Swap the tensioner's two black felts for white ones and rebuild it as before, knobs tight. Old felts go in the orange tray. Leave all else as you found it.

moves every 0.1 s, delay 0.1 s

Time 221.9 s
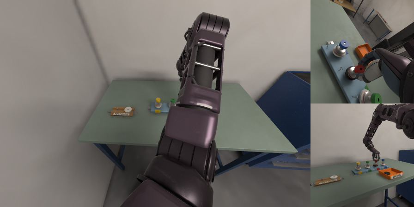C547 R549609360500600500539500408020t513522604i520555605m505555605r492534553l482533548e535519333 E439546

R499499499501468500500i498491497r500500498
R499499499501454500500t500517495m500491497r500500498l500500498
R499499499500445499500
R499499499500442499500r500500498l500501498
R499499500500442499500e481477489
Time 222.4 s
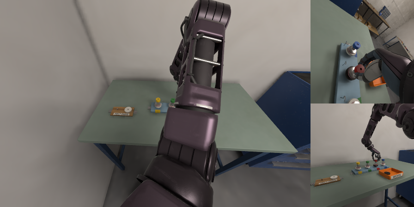C547 R549609360500600500590500457020t514522604i520555605m505555605r492534550l482533545e530511329 E439546

R500498500500442500500
R499498501500444500500t499517495r500501498l500501499
R499498500500447500500e494486489
R499498499500450500500e529491485
R499498499500448500500e568497476
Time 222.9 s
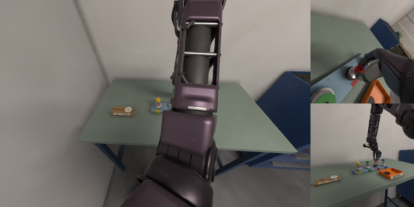C547 R550608360500600499590500543020t513523604i520555605m505555606r492535548l482535543e527502323 E439546

R499499500501444500500r499501499l500500499e583503469
R499499500501442500500
R498498500501441500500
R498498500501441499500
R498498500501441500500
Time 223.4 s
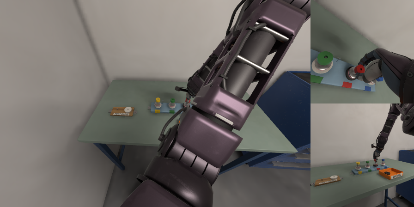C547 R549608360499600499518501598020t512522604i520554605m505555606r491535547l482535543e558505308 E439546

R499498500501441500500
R499499500501441500500
R499499500501442499500
R498499500500442499500
R498499500500442499500e521547502
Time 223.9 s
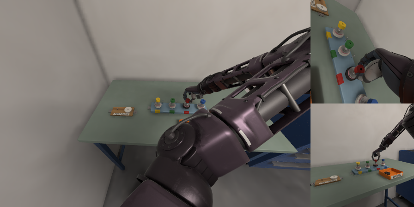C547 R549608361500600500430500571020t513522604i520554605m505555605r491535547l482535543e578521297 E439546

R498499501500441500500
R498499501500442500500
R498499501500442500500
R498499501500442500500
R498498501500446500500e475509541
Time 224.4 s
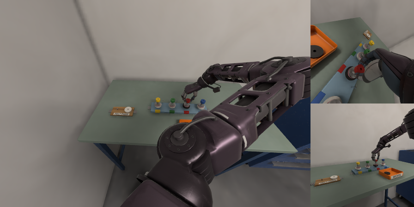C547 R549608361500600500402500483020t513523604i520555605m505555606r491535547l482535543e579537307 E439546

R497498501500465500500
hold
hold
hold
R497499501500503500500t499512496i499493498m500493497e497496502
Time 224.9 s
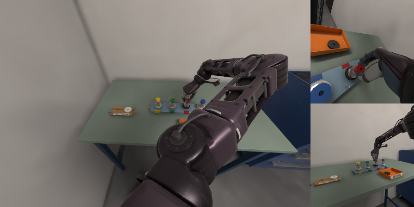C547 R549608361499600500411500453020t514523604i520555605m505555606r491535547l482535543e574538314 E439546

R497499501500507500500t500504499i500498499m500498499e498494501
R498499500500517500500t500499500i500501500m500501500
R498499500500528500500t500497500i500503500m500503500e505486488
R498499500500543500500t500495500i499505500m500505500
R498499500500554500500
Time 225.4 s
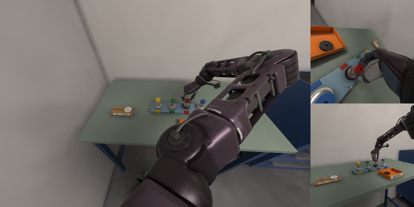C547 R549608361500600500401500485026t514519604i520559605m506558606r491535547l482535543e575532309 E439546

R499499499500561500500t500498500m500504500r500500501l500500501
R499498499500564500500i500501500m500501500r500500503l500499503
R499499499500563500500t499500500r500499503l501498505
R498499499500563501500r500499506l500499503
R499500499500563501500
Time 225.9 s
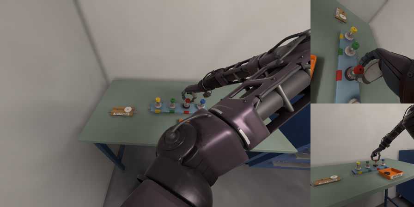C547 R548608361500600500436500577031t513517604i520561605m506561606r491534551l482533547e575517299 E439546

R499499500500563500500r500500503l500500501
R500499500500563499500r500500502e467476524
R500500500500562499500l501500501
R500500500501563499500l501500501e463489533
R500500499500562500500r500500501l500500501
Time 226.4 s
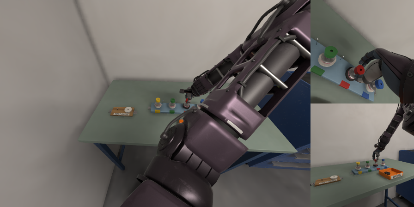C547 R549608361499600500533500594031t513517604i520561605m506561606r491534555l482533548e561507308 E439546

R500500499500563500500l500500501
R499500499500563500500l500500501
R499500499500563500500
R499500498499563500500l500500501e484516525
R499500497499562500500e481515524
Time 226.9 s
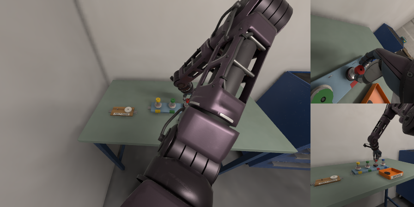C547 R549608360500600501598500520031t513517604i520561605m506561606r491534556l482533549e550511321 E439546

R499500497499563500500e471510524
R499500498499563500500l501500501e464508522
R499500499500563500500e462509521
R498499499500563501500e470514519
R498499500501559501500
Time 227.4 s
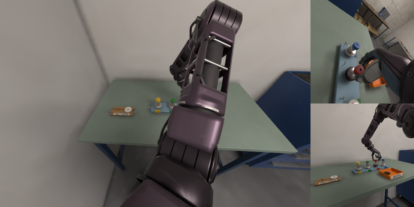C547 R550608360501600500566499425031t513517604i520561605m506561606r491534556l482533550e535516331 E439546

R499500500500539501500e499514508
R499500499
hold
hold
R499499499501500500500
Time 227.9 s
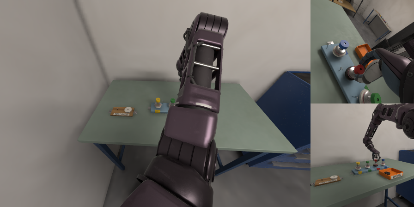C547 R549608360500600500537500407031t513517604i520561605m506561606r491534556l482533550e534519333 E439546

hold
hold
hold
Rt500505500i500495500m500494499
hold
Rm500494500
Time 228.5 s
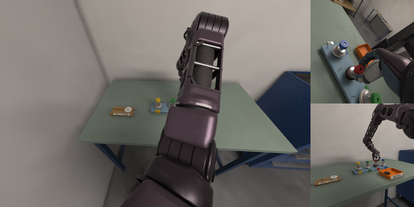C547 R549608360500600500537500407025t513520604i520558605m506557605r491534556l482533550e535519333 E439546

Rt500501500i500495500m500495500
Rt500502500i500499500m500499500
Rt500510498i500496499m499496498r500500498l500500499
Rt501517496i499494498m499494497l500500498
Rt501518495i499492498m499492497r500500497
R499500499500494500500t501518494i499491497m500490496l501500498
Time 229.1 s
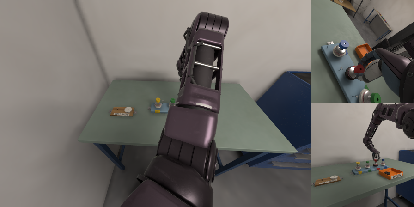C547 R549608360500600500537500407020t513523604i520556605m505556605r491534554l482533549e534519333 E439546

R499500498500483500500r500500498l501500498
R499499498500468500500t501517495r500500498
R499499499500454499500r500500498l500500498
R499499499500446499500
R499499499500443499500r500500498l500500498
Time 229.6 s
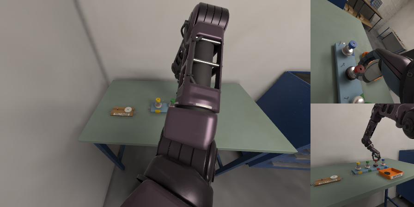C547 R549608360500600500580500440020t513522604i520555605m505555605r492534551l482533546e530513330 E439546

R499499500500441500500
R500499500500441500500
R499499501500444499500r500501498l500501498
R499499500500447499500e489487491
R499499499500450500500e526491486
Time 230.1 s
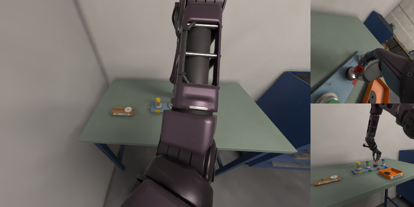C547 R550608360501600500596499529020t513523604i520555605m505555605r492534548l482534543e523503325 E439546

R500499499500448501500e568496476
R500499500500444501500i498492498r500501499l500501500e591505467
R499499500501441500500
R498500500502441499500
R498499500502442499500
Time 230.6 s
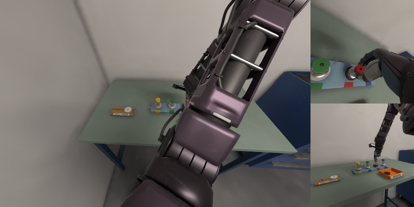C547 R549608360499600500536501593020t514523604i520555605m505555605r492536547l482535543e554504311 E439546

R498499501501442499500
R499499500500441500500
R499500500500442500500
R498500500500442499500
R498500500501442499500
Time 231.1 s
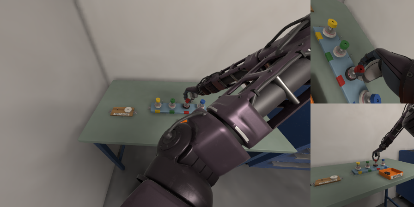C547 R549608361500600500444500583020t514522604i519555605m505555605r492536547l482535543e576517298 E439546

R498500500500442500500
R498500500500443500500t499518494r500501499
R498500500500441500500
R497500500500441500500
R497500500500442500500
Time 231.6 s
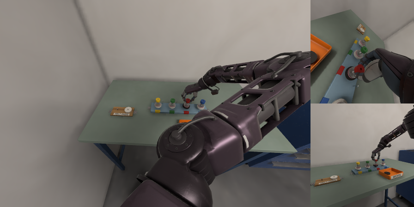C547 R549608361500600500400500502020t514523604i519555605m505555605r492536547l482535543e579534305 E439546

R497500500500447499500e476511540
R497500501500465500500
R497500500499485500500
hold
hold
